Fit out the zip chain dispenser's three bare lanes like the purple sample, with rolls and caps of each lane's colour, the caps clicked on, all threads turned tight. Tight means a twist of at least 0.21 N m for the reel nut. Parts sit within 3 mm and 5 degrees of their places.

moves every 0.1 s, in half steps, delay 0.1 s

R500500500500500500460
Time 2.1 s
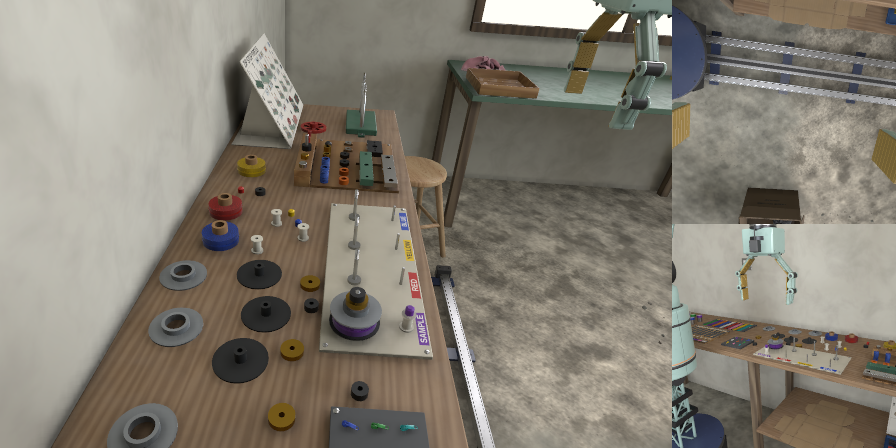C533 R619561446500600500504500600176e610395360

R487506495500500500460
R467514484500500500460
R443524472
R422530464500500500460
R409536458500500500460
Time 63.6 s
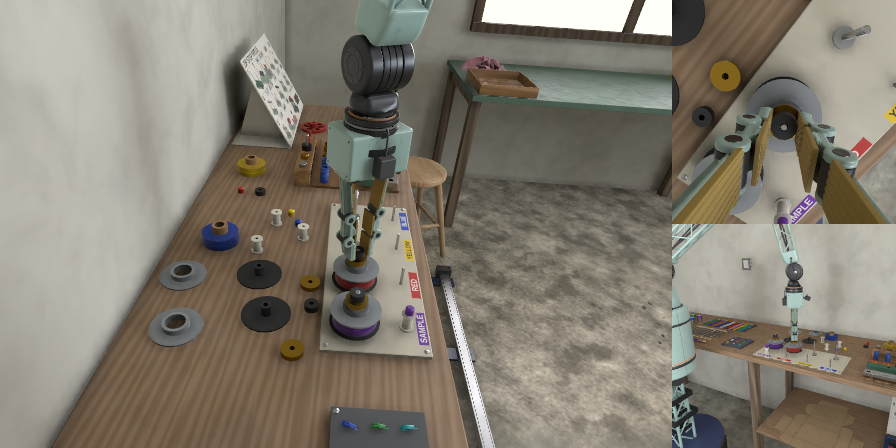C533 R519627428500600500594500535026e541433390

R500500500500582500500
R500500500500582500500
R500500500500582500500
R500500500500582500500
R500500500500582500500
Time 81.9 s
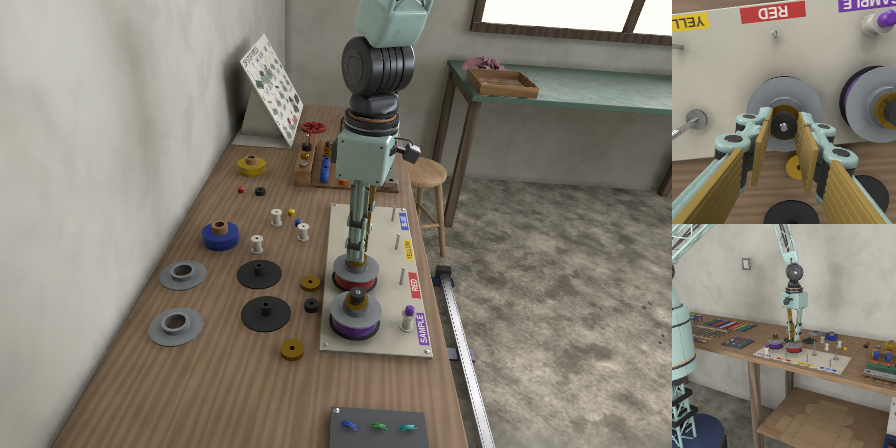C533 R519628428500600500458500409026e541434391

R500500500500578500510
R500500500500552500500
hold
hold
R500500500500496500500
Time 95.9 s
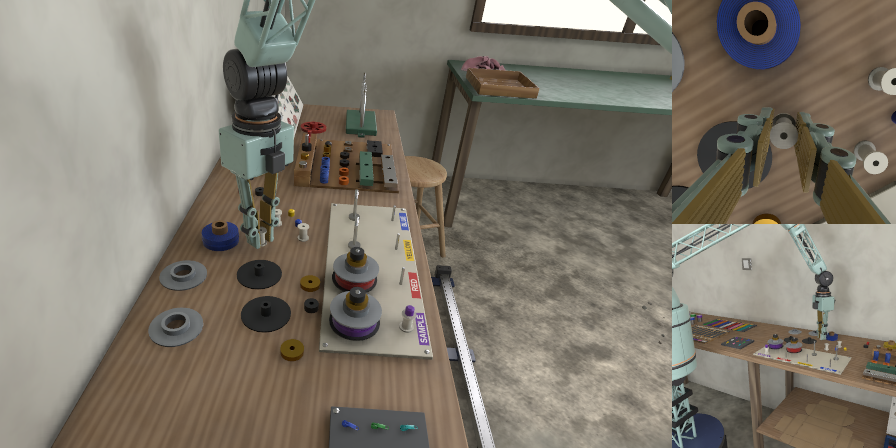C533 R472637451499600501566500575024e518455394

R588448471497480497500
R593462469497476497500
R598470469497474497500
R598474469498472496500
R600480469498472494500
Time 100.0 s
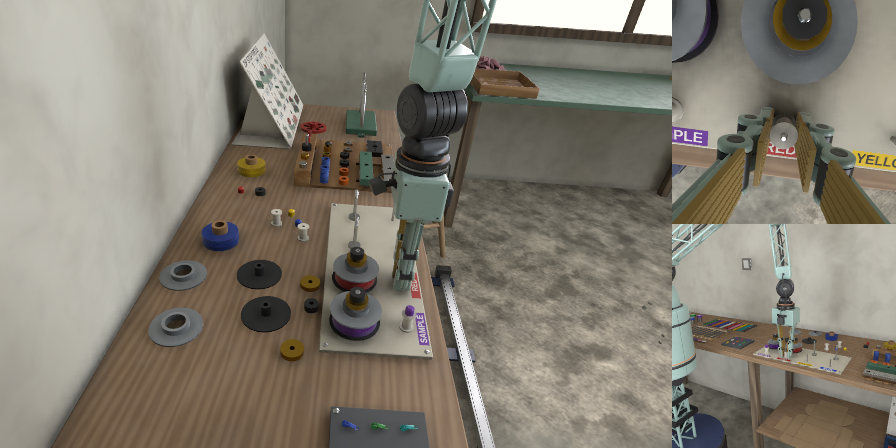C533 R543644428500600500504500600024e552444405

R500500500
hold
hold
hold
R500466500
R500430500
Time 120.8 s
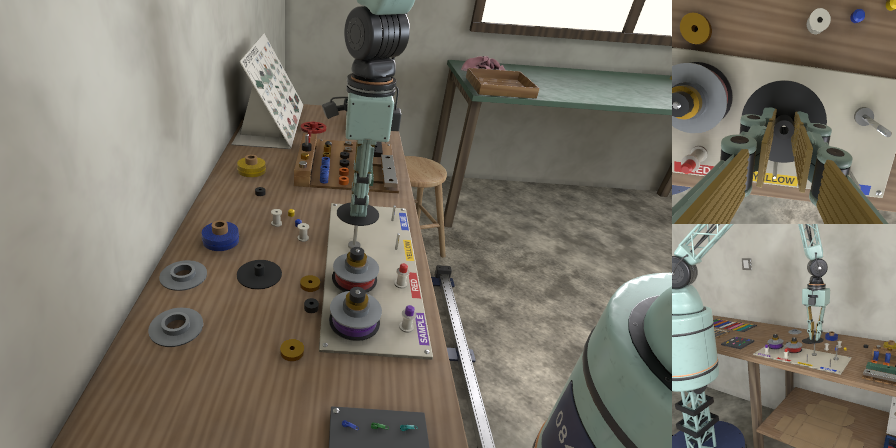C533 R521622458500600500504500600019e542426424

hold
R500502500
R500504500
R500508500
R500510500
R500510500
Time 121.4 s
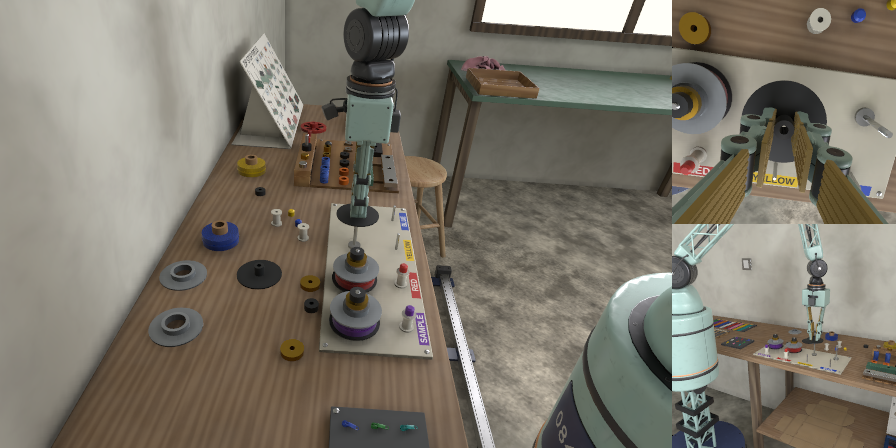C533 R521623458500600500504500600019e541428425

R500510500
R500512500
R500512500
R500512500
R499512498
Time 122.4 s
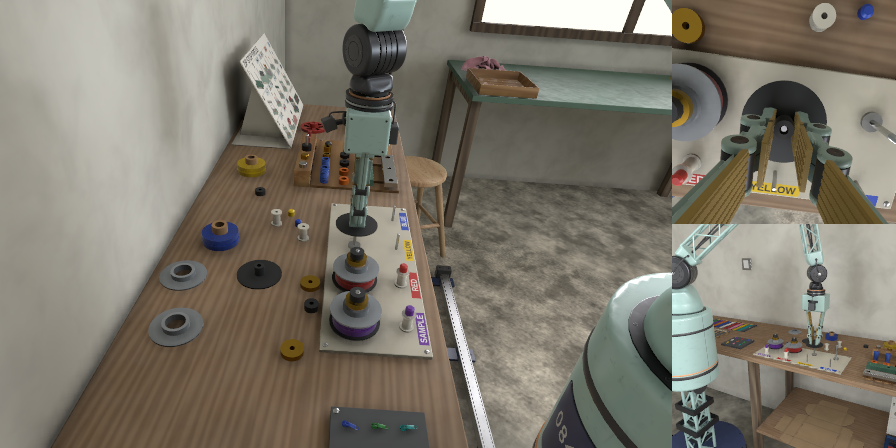C533 R521629458500600500504500600019e539432429

hold
hold
R500522500
R500542500
R500550500
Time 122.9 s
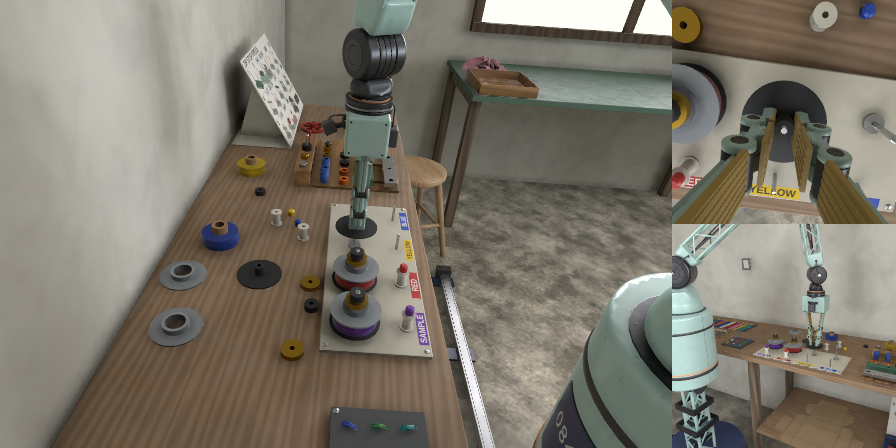C533 R521633458500600500504500600019e538436431

R500540500
R500530500
R500520500
R502510499
hold
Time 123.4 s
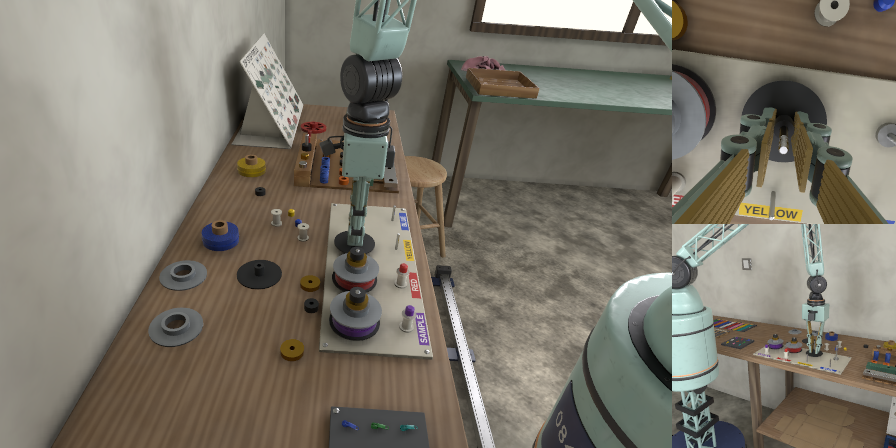C533 R521642458500600500504500600019e535442435

R500500500
hold
R500500500500500500515
hold
hold
hold
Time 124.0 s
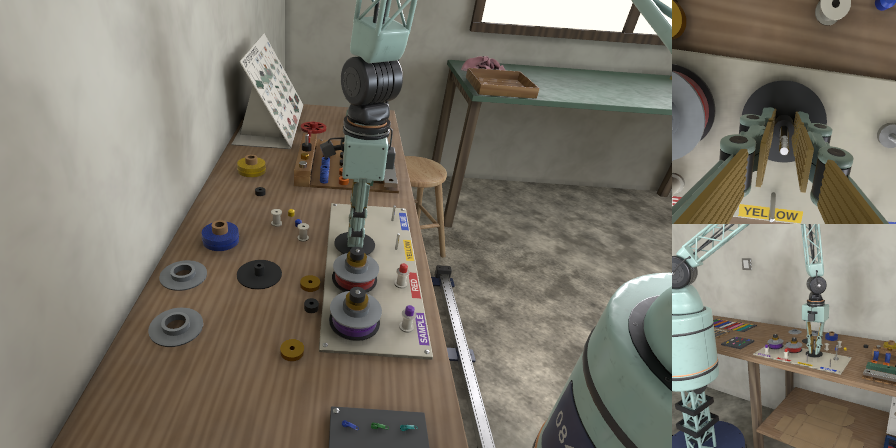C533 R521642458500600500504500600032e535442435

hold
hold
R500476500
R500450500
R499428498
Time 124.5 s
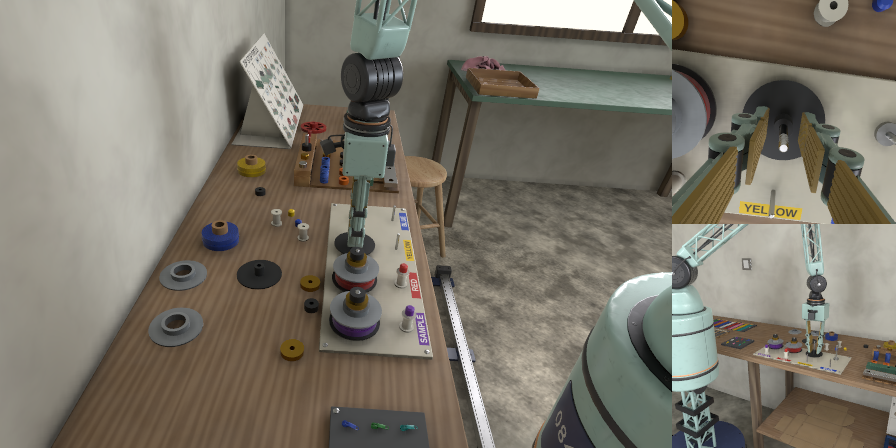C533 R521637458500600500504500600034e537438433

R498422501500500500515
R490430513
R481442527
R461460551
R444470572
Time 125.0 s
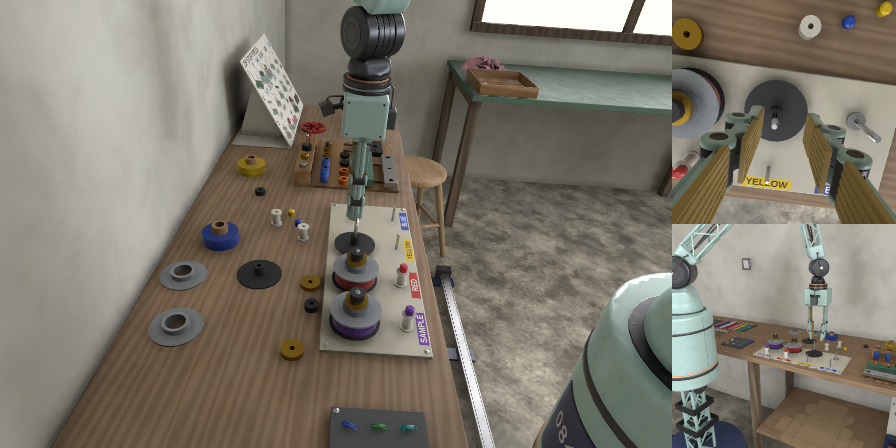C533 R516620464500600501504499600049e542427424

R433482583
R430492586
R433496587
R433500587
R433504587
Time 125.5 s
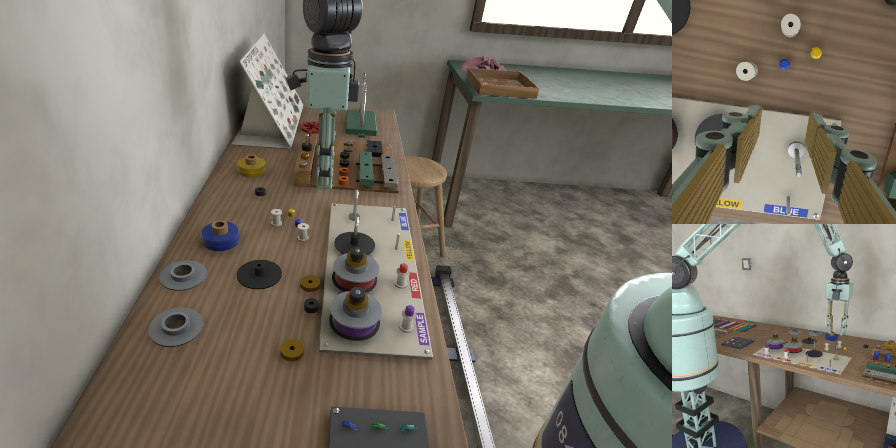C533 R499617486501600499504501600049e535436430

R433506587
R431510588
R430510586
R430514586
R431516588
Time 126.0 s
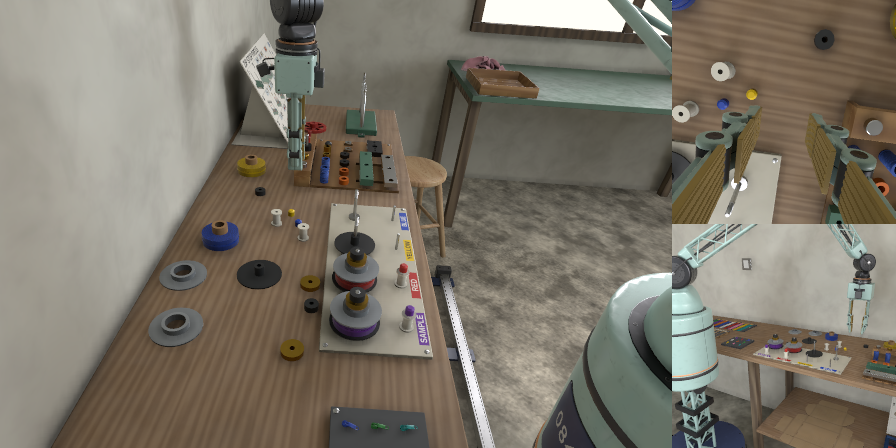C533 R481618509501600498504502600049e528453439

R433518587
R432518585
R432522585
R432526585
R436528584
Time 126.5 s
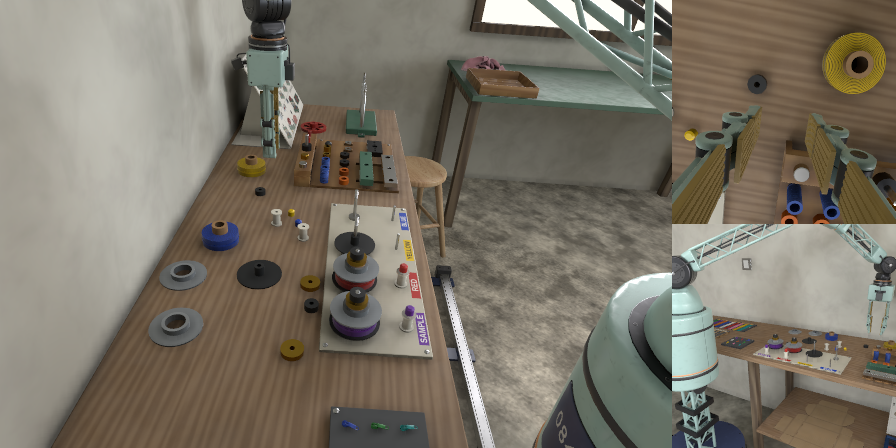C533 R463622531502600498504502600049e519478449

R438530580
R447534570
R455536558
R471534538
R483528522
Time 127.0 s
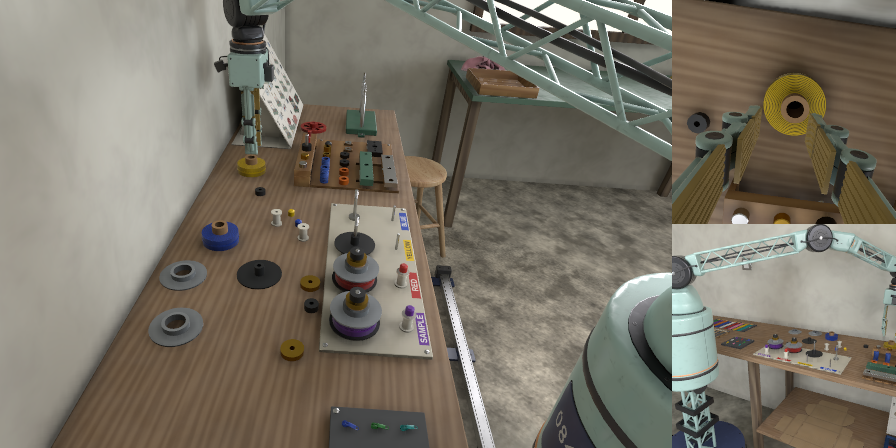C533 R450630547501600498504502600049e514510456

R494518511
hold
hold
hold
R500520500
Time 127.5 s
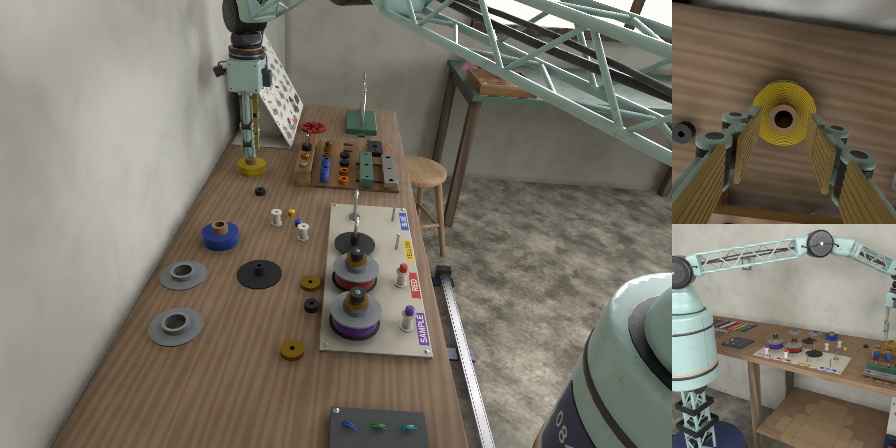C533 R450632549500600500504500600049e513511456

R500538500
R500540500
R498526501
R498510501
hold
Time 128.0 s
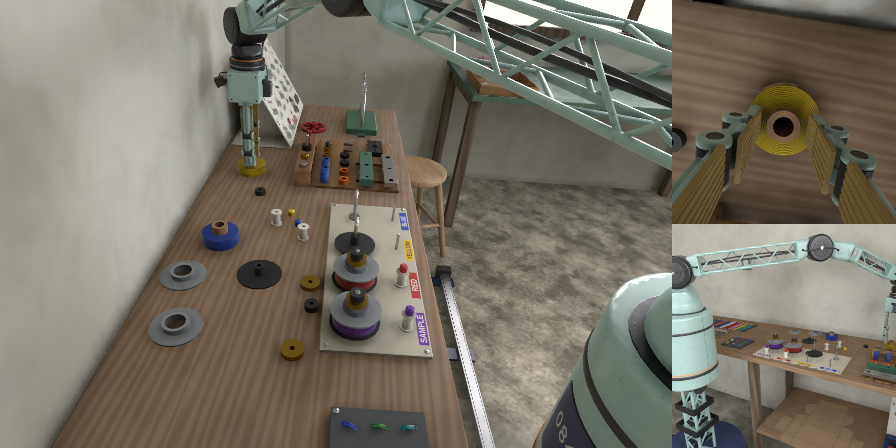C533 R449639549500600500504500600049e513516457

hold
R500498500500500500476
R500500500
hold
hold
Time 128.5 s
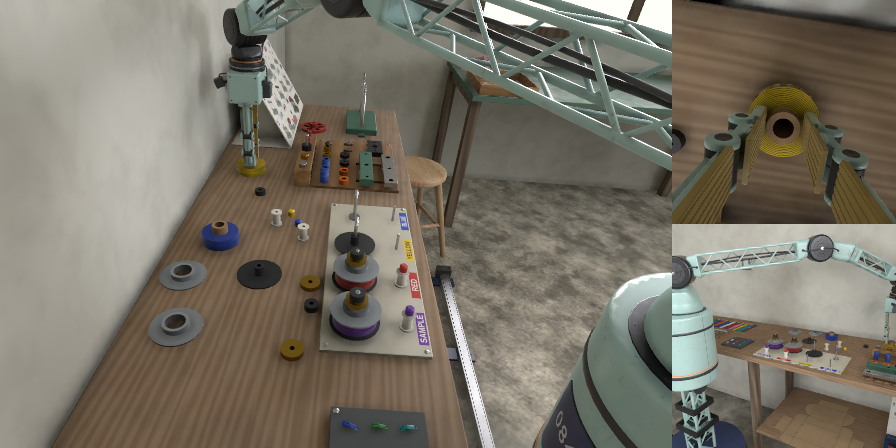C533 R449639549500600500504500600033e513516457

hold
hold
hold
R500500500500500500490
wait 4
R508480492
R516460480
R530442463
R540444451
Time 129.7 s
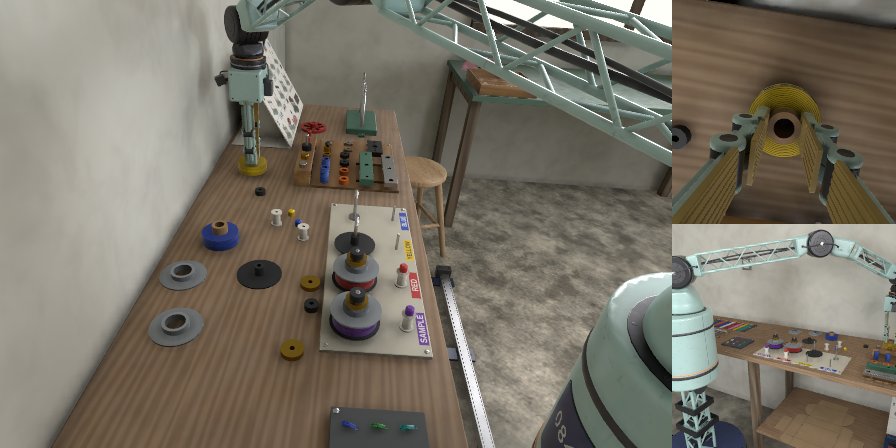C533 R452634546500600501504499600032e515501454

R550446438
R556448428
R560452422
R562456421
R564458421
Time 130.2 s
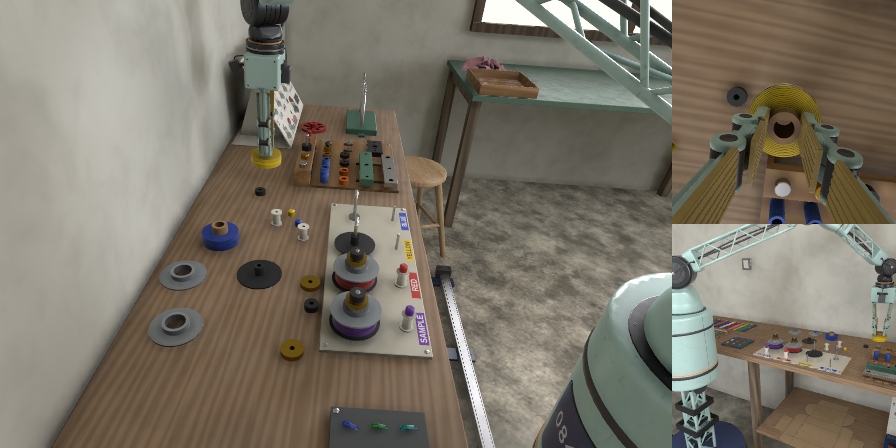C533 R466621528498600503504497600032e523466445

R563462419
R563466419
R563470419
R564472416
R564474416
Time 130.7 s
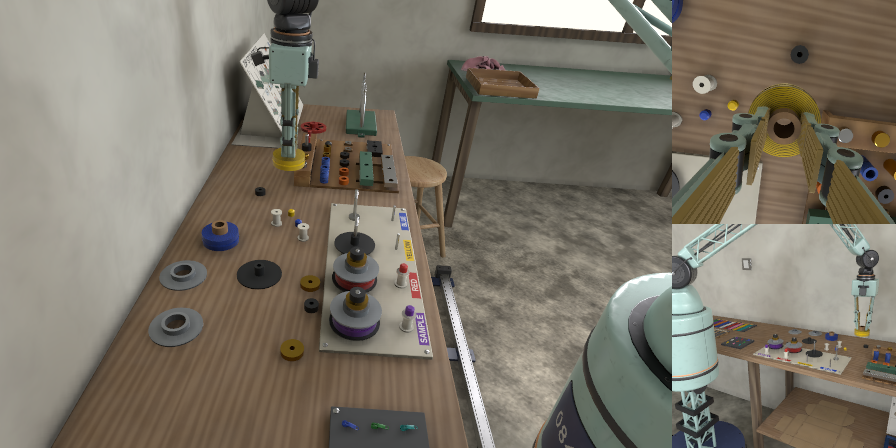C533 R483612506498600502504498600032e532442433

R566476415
R566480415
R566482415
R564488416
R566494415
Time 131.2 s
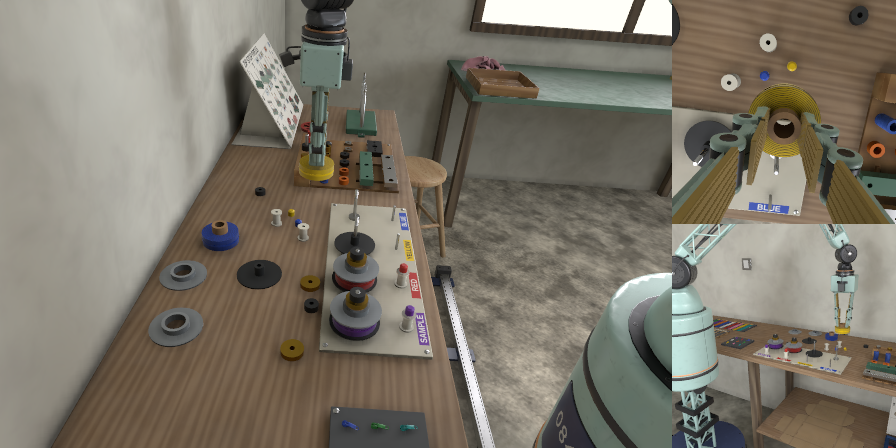C533 R501606484499600502504498600032e541425422

R566500415
R565510418
R563524423
R549546440
R531564461
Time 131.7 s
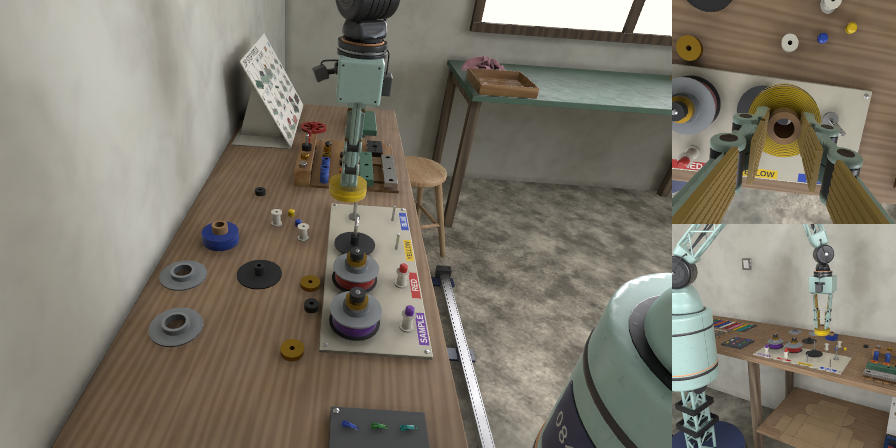C533 R518609462499600502504498600032e546419418

R514574481
R504572494
R500558500
R498540501
R499520498
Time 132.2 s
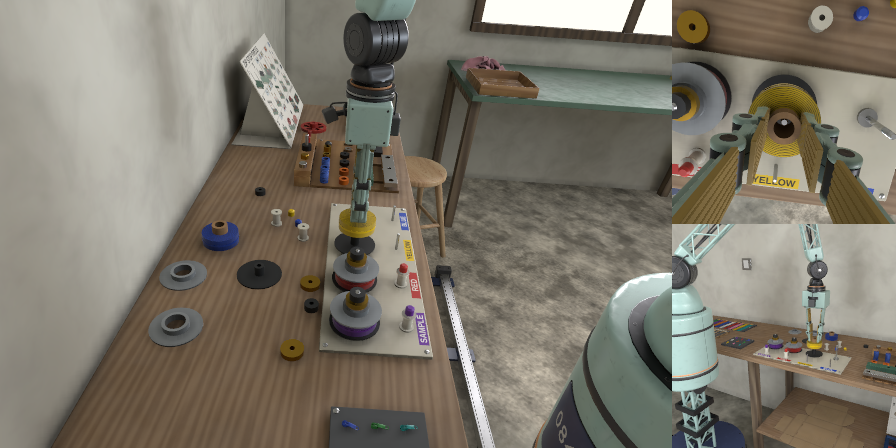C533 R521627459500600499504500600032e540431427

hold
R500500500
hold
hold
R500500500
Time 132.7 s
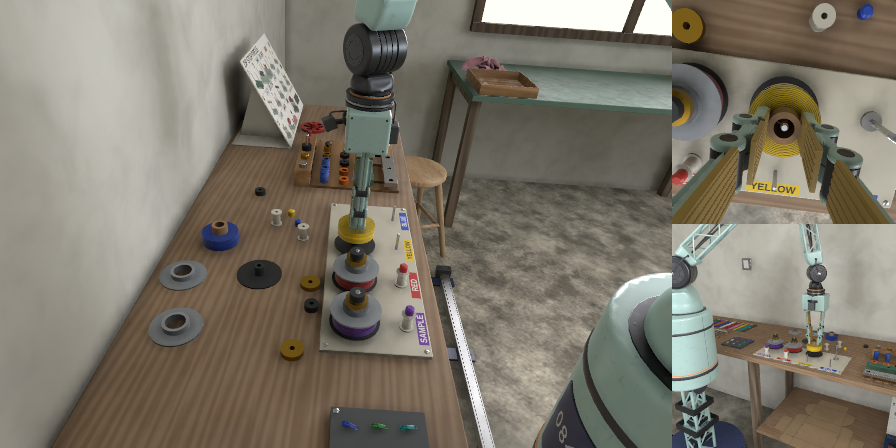C533 R521628458500600500504500600032e540431428

R502502499
R502506499
R500510500
R498510501
R500510500
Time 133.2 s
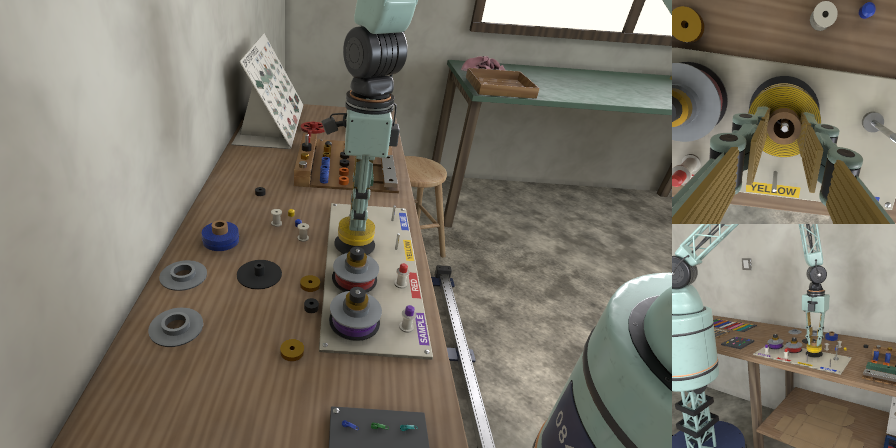C533 R521630458500600500504500600032e539433429

R500510500
R500512500
R500512500
R500512500
R500512500
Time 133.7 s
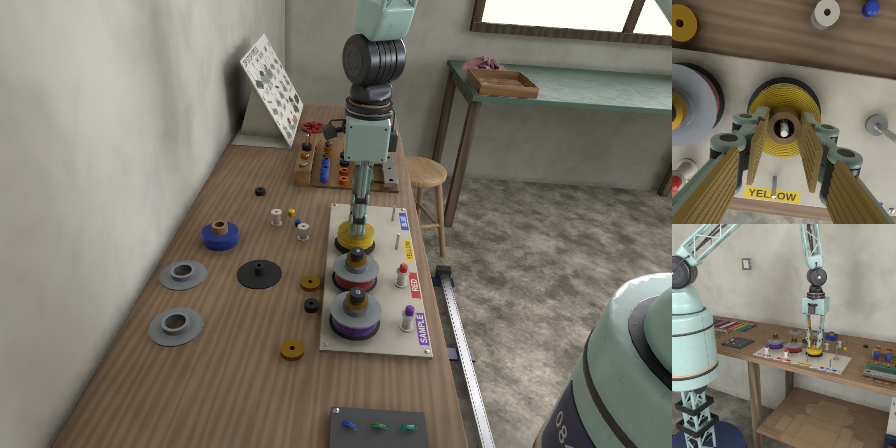C533 R521633458500600500504500600032e538435431

R500510500
R500506500
hold
hold
R500500500500500500514
hold
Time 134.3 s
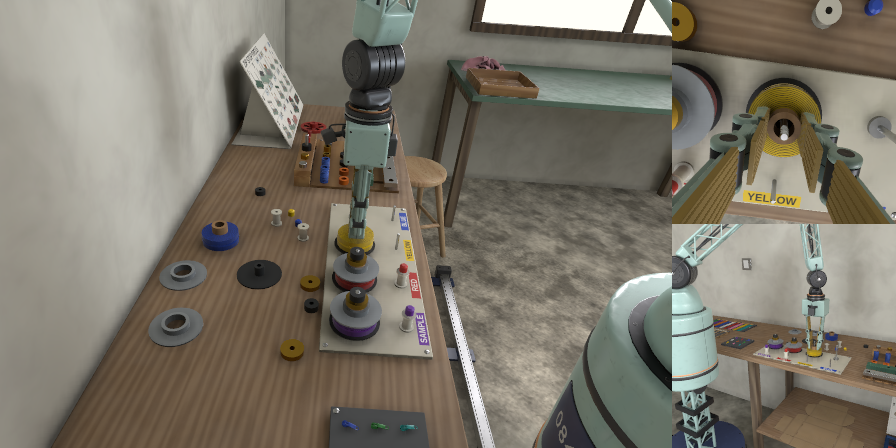C533 R521635458500600500504500600032e537436432

hold
hold
hold
hold
R500478500
R498452496500500500514
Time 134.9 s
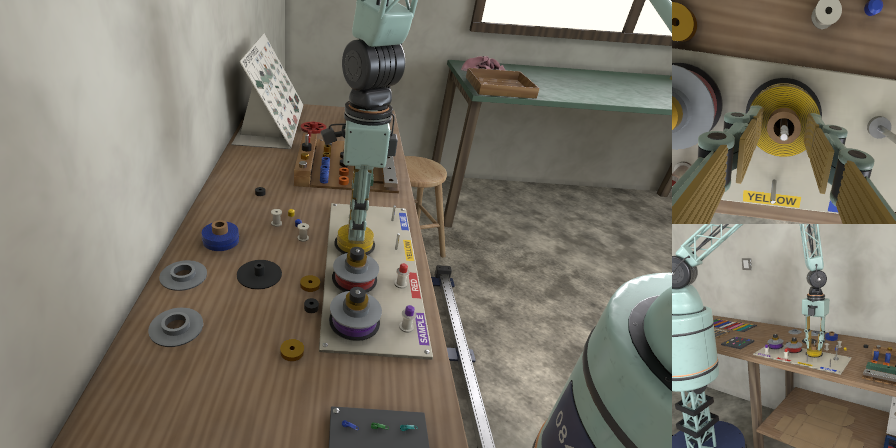C533 R521635458500600500504500600047e538435431

R488434488
R470436476
R445450458
R426464444
R415482434
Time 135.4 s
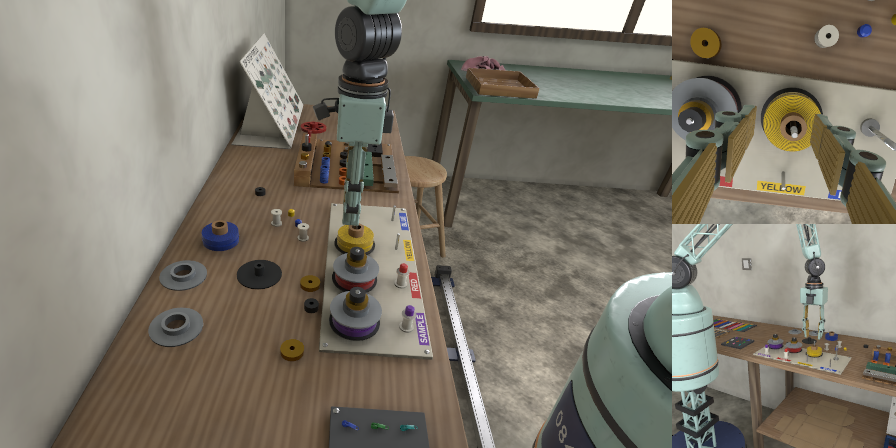C533 R513619452500600501504499600061e535424416

R413492433
R412500431
R412508431
R412512431
R413514433
